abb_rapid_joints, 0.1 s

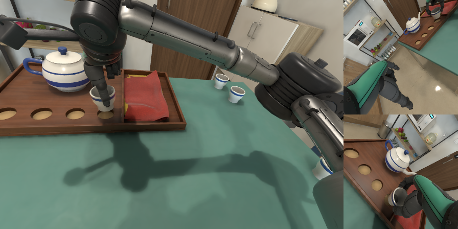R joints 118 37 -81 108 61 -91 64, 602 -80 82, 0 -12 -99, 100 3 0, 46, tips 14 14 124, 24 75 125, 6 75 125, -10 43 56, -22 42 51. L joints 49 72 13 107 92 -95 -10, 510 391 152, 1 0 -100, -86 50 -1, 69, tips 15 11 123, 15 -103 124, 6 -44 75, -10 -40 66, -21 -39 59. Torso joints 66. Base. Head -29 20. Camera 257 -45 323, 62 -45 -64, -44 -88 19
T_ROB_R: MoveAbsJ [118.0,37.0,-80.8,108.2,60.7,-91.5,64.1], vmax, fine, tool0;
T_ROB_R: g_MoveTo 45.9;
T_ROB_R: Set_thumb [14.4,14.2,124.2];
T_ROB_R: Set_index [23.9,75.2,125.2];
T_ROB_R: Set_middle [6.0,75.1,125.2];
T_ROB_R: Set_ring [-10.1,43.2,55.8];
T_ROB_R: Set_little [-22.1,41.9,50.8];
T_ROB_L: MoveAbsJ [48.6,72.3,13.5,107.5,92.0,-95.3,-9.7], vmax, fine, tool0;
T_ROB_L: g_MoveTo 69.2;
T_ROB_L: Set_thumb [14.8,10.7,123.5];
T_ROB_L: Set_index [15.0,-103.5,124.1];
T_ROB_L: Set_middle [6.1,-43.5,74.6];
T_ROB_L: Set_ring [-9.7,-39.9,65.8];
T_ROB_L: Set_little [-21.5,-38.8,59.1];
Set_torso [65.7];
Set_base [0.0,0.0,0.0];
Set_head [-28.6,20.2];

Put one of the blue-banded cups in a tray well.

T_ROB_R: MoveAbsJ [118.4,33.2,-83.8,107.0,57.7,-94.7,64.0], vmax, fine, tool0;
T_ROB_R: g_MoveTo 30.9;
T_ROB_R: Set_thumb [16.0,32.8,121.5];
T_ROB_R: Set_index [22.8,65.6,123.5];
T_ROB_R: Set_middle [5.5,65.3,122.3];
T_ROB_R: Set_ring [-10.3,43.5,55.7];
T_ROB_R: Set_little [-21.7,41.9,50.7];
T_ROB_L: MoveAbsJ [48.7,72.3,13.4,107.5,92.0,-95.3,-9.7], vmax, fine, tool0;
T_ROB_L: g_MoveTo 69.4;
T_ROB_L: Set_thumb [14.9,10.7,123.6];
T_ROB_L: Set_index [14.9,-103.7,124.4];
T_ROB_L: Set_middle [5.7,-43.6,74.8];
T_ROB_L: Set_ring [-9.8,-39.8,65.8];
T_ROB_L: Set_little [-21.4,-39.4,58.9];
Set_head [-28.5,20.2];
